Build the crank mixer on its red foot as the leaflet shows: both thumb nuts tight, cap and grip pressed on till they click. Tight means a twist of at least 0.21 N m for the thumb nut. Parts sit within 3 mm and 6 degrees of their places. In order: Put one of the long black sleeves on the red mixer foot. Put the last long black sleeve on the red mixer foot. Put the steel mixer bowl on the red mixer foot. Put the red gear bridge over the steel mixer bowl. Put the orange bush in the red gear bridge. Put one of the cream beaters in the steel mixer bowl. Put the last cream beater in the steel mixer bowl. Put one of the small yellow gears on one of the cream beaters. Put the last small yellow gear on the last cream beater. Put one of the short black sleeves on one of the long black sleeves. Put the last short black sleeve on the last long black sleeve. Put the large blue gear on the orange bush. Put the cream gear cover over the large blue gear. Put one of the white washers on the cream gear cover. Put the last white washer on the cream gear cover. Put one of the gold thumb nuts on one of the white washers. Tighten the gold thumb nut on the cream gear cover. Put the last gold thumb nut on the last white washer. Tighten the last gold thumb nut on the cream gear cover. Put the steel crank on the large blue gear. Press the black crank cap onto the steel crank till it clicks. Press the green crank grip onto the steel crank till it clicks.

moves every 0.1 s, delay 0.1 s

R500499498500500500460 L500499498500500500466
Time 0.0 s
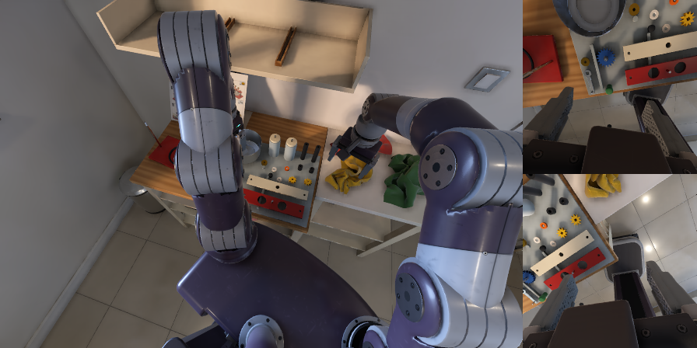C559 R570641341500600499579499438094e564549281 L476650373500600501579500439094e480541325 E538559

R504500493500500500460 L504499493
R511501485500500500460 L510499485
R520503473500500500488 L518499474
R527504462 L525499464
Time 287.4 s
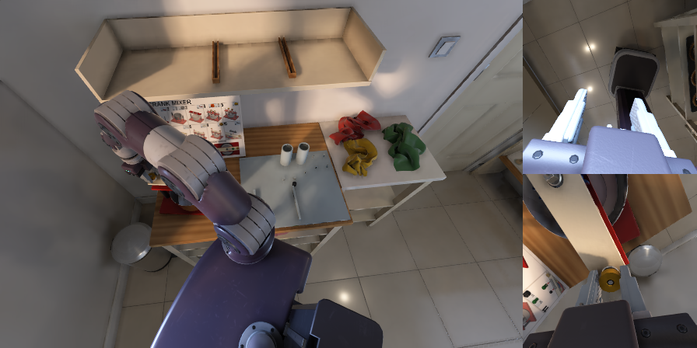C558 R398677358501600500467500406028e440573327 L404652208500600500540500592060e443537203 E433558

R501499499500500500500
hold
hold
hold
R500499499500500500514
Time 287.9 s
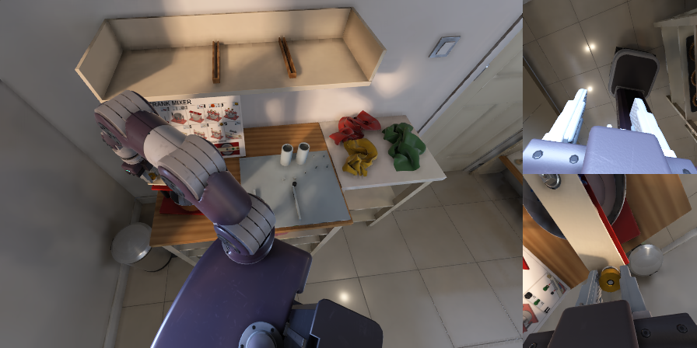C558 R399677358501600500467500406028e440573327 L404652208500600500540500592060e443537203 E433558

R500499499500499500511
R499499500
R499499500500483500500
R500499500500462500500
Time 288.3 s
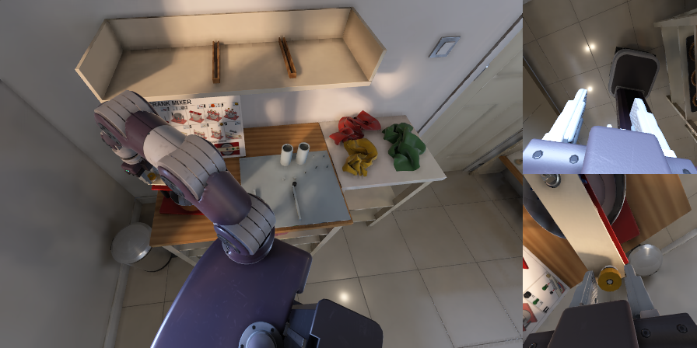C558 R398677358501600500470500405039e440573327 L404652208500600500540500592060e443537203 E433558

R501499499500449500500
R502499499500445501500
R501499499500445500500
R501499500500446500500
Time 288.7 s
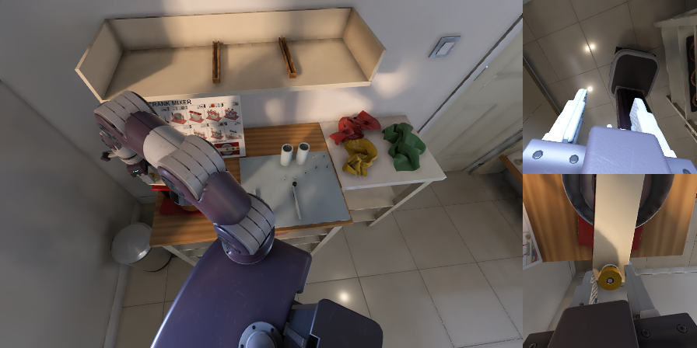C558 R398677358501600500543500410039e440573327 L404652208500600500540500592060e443537203 E433558

R501499500500445500500
R501499500500445500500
R501499499500445500500
R501499499500445500500
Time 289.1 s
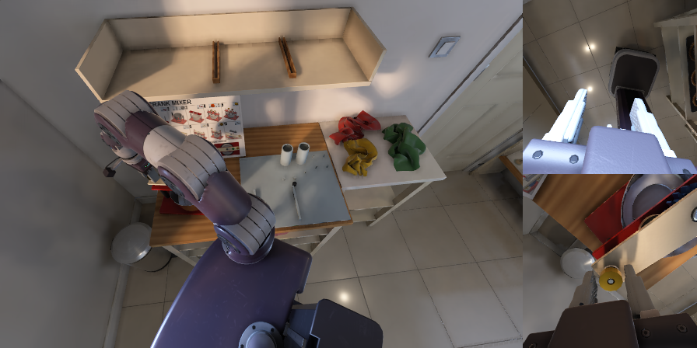C558 R398677358501600501595500470039e440573327 L404652208500600500540500592060e443537203 E433558

R501499499500446499500
R501499499500446499500
R500499500499446500500
R501499500499445500500
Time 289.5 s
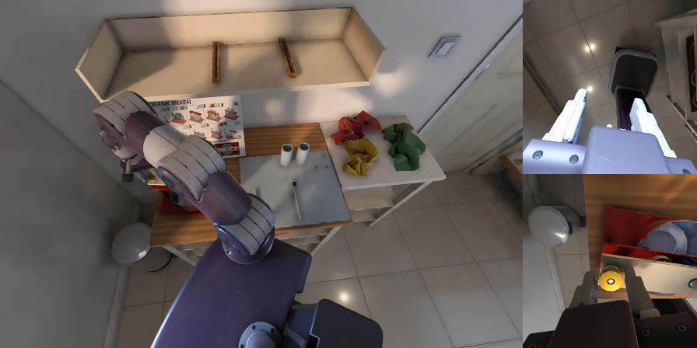C558 R398677358501600501587499549039e440573327 L404652208500600500540500592060e443537203 E433558

R501499500500445500500
R501499499500445500500
R501499499500445500500
R501499499500446500500
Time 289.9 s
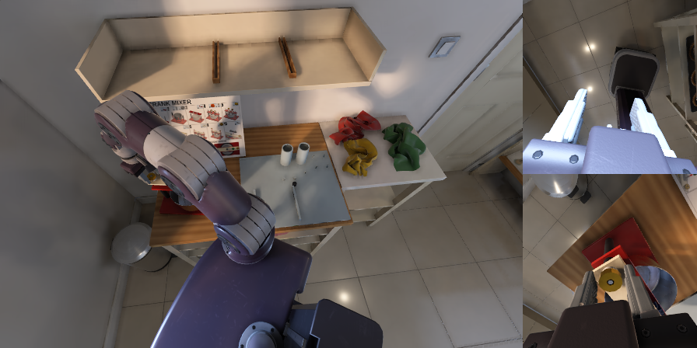C558 R398677358501600500524500597039e440573327 L404652208500600500540500592060e443537203 E433558

R501499499500446500500
R500499500500445500500
R500499500500445500500
R501499499500444500500
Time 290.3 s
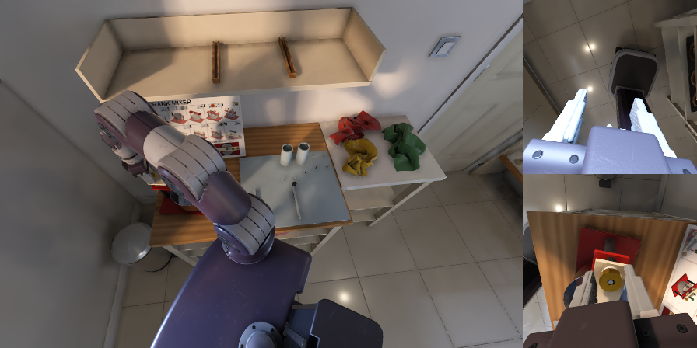C558 R398677358501600500446501584039e440573327 L404652208500600500540500592060e443537203 E433558

R501499499500445500500
R501499499500445500500
R501499500500445500500
R501499500500445501500
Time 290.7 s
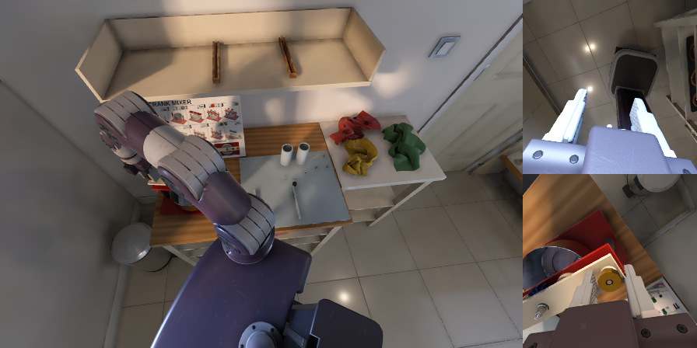C558 R398677358501600500402501519039e440573327 L404652208500600500540500592060e443537203 E433558

R501499500500445501500
R501499499500446500500
R501499499500461500500
R501499499500483500500
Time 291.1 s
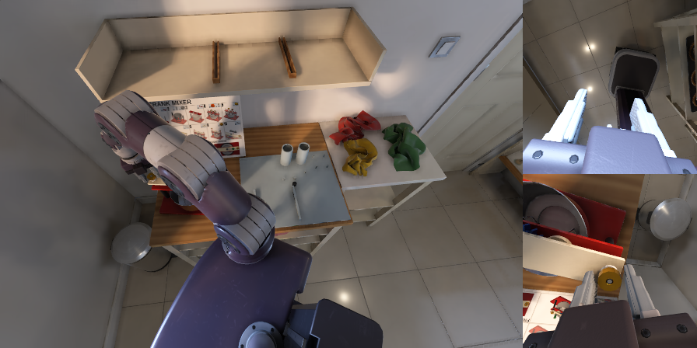C558 R398677358501600500417501444039e440573327 L404652208500600500540500592060e443537203 E433558

hold
R501499500500500500486
hold
hold
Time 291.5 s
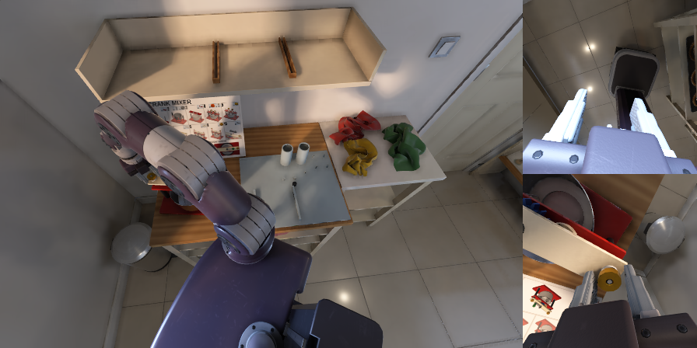C558 R398677358501600500422501437029e440573327 L404652208500600500540500592060e443537203 E433558

R500499499
hold
R500499499500516500493
R500499499501539500504
R500499499501552500500
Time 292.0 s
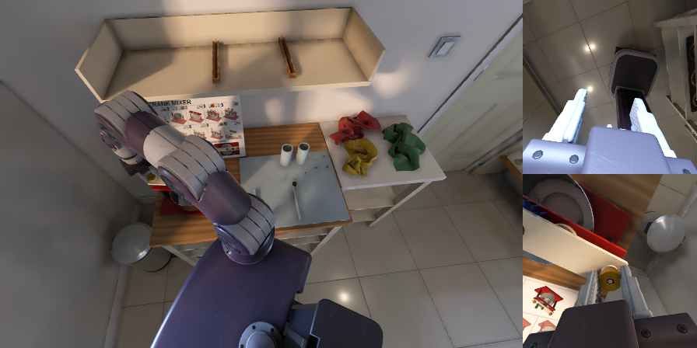C558 R398677358501600500413501451029e439573327 L404652208499600500540500592060e443537203 E433558

R500499499500554501500
R500499499500556501500
R500499499500556500500
R500499499500556500500
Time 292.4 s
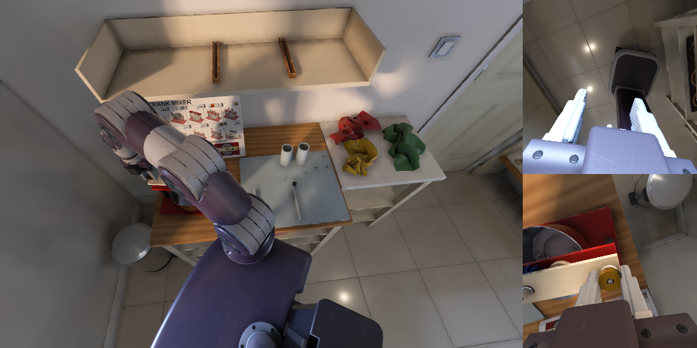C558 R398677358501600500405501530029e440573327 L404652208500600500540500592060e443537203 E433558

R500499499500555500500
R500499499500545500500
R500499499500530500500
R500499499500521500500
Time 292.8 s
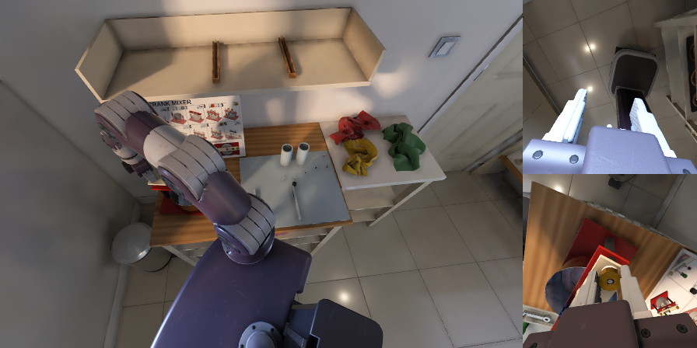C558 R398677358501600500446500584029e439573327 L404652208500600500540500592060e443537203 E433558

R500499499500519500500
R500499499500519500500
R500499499500519501500
R500499499500529501500
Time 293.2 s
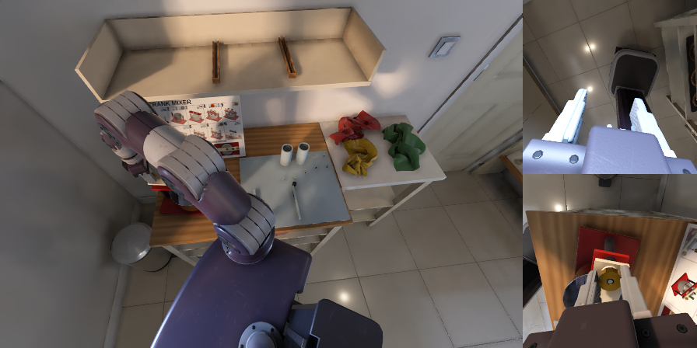C558 R398677358501600500472500596029e440573327 L404652208500600500540500592060e443537203 E433558

R500499499500544500500
R500498499500552500500
R500498499501555500500
R500498499501556500500
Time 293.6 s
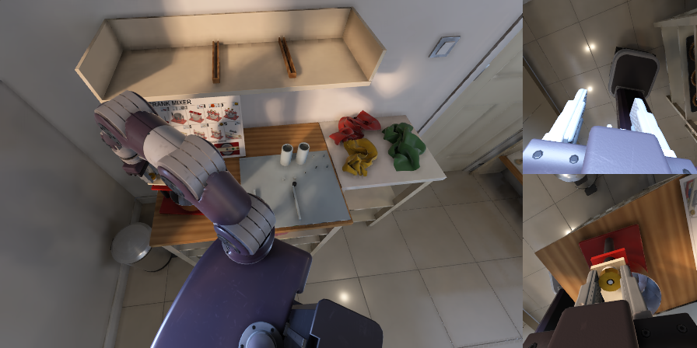C558 R398677358501600500536500593029e440573327 L404652208500600500540500592060e443537203 E433558

R501499499500555501500
R501499498500555501500
R501499498500554500500
R501498498500555500500
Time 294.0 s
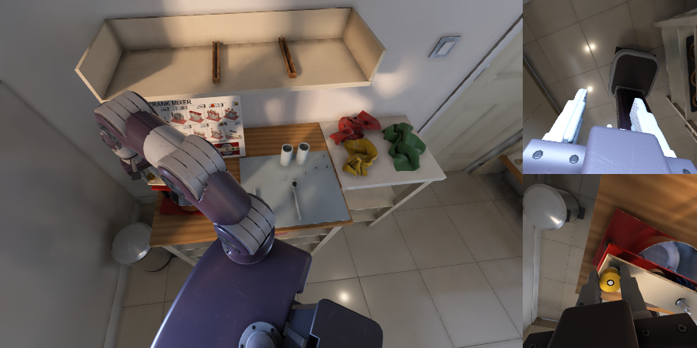C558 R398677358501600501593499538028e440573327 L404652208499600500540500592060e443537203 E433558

R500498498500556500500
R500498498500555500500
R500498498500554501500
R500498498500555501500
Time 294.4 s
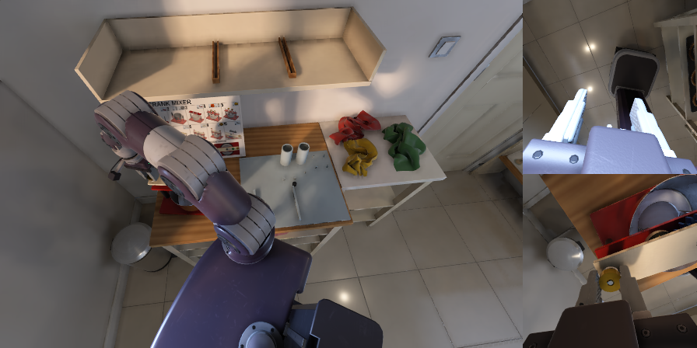C558 R398677358501600500591499458028e440573327 L404652208499600500540500592060e443537203 E433558

R499498498500556500500
R499498498500555500500
R499498498501555501500
R499498499501555501500
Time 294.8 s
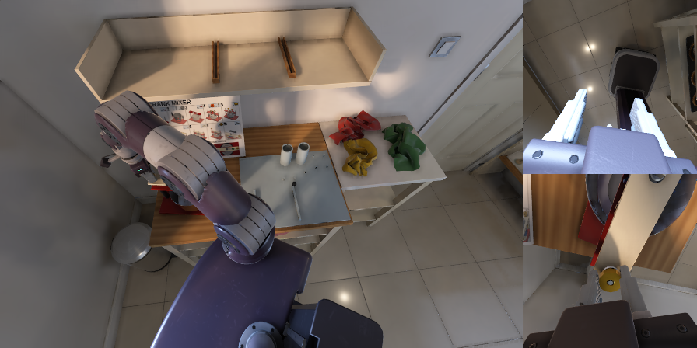C558 R398677358501600500532499405028e439573327 L404652208499600500540500592060e443537203 E433558

R499498499501555501500
R499498499500539501500
R499498499500517501500
hold
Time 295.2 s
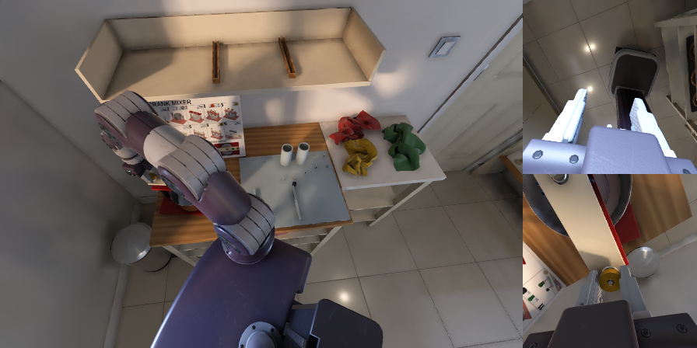C558 R398677358501600500468500405028e440573327 L404652208500600500540500592060e443537203 E433558

hold
R501499499500500500500
hold
hold
hold
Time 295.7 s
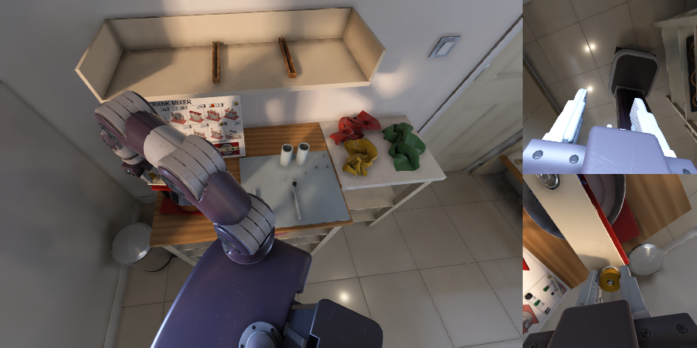C558 R399677358501600500466500406028e440573327 L404652208500600500540500592060e443537203 E433558

hold
R500499499500500500515
R499499499500499500511
R499499500
hold
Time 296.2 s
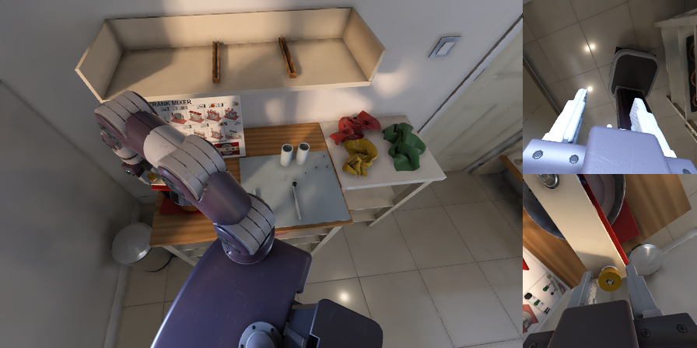C558 R398677358501600500467500406039e440573327 L404652208500600500540500592060e443537203 E433558

R501499500500488500500
R501499499500466500500
R501499499500450501500
R501499499500445501500
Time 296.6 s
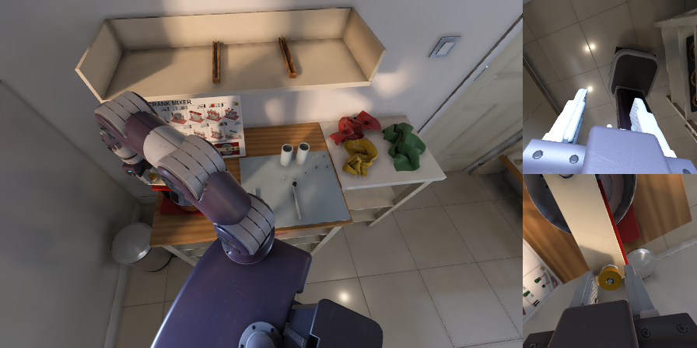C558 R398677358501600500499500400039e440573327 L404652208500600500540500592060e443537203 E433558

R501499500500446500500
R501499500500445500500
R501499499500445500500
R501499499500445500500
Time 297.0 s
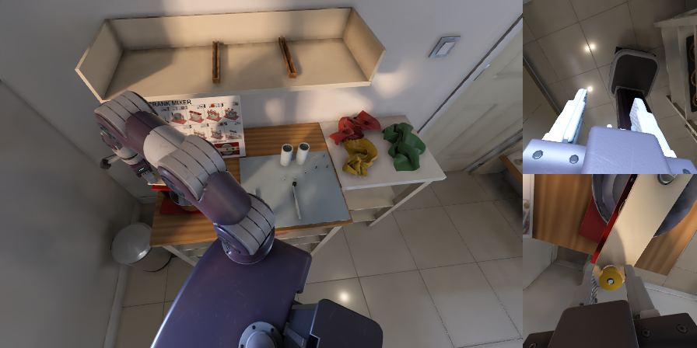C558 R398677358500600500572500431039e440573327 L404652208500600500540500592060e443537203 E433558

R501499499500445500500
R501499500500445500500
R501499500500445500500
R501499499500445500500
